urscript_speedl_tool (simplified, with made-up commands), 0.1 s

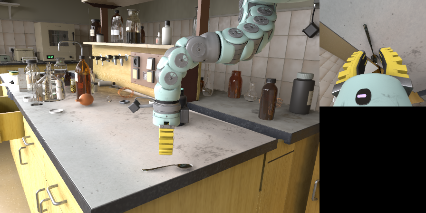R 22 265 607, 0 100 1, 0 -1 100, 30. Camera 332, 1 25 97, 100 -3 0

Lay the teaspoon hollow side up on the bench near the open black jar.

speedl(in_tool([-0.007, -0.011, 0.066, 0.01, 0.08, -0.11]), a=5)
rq_move(170)
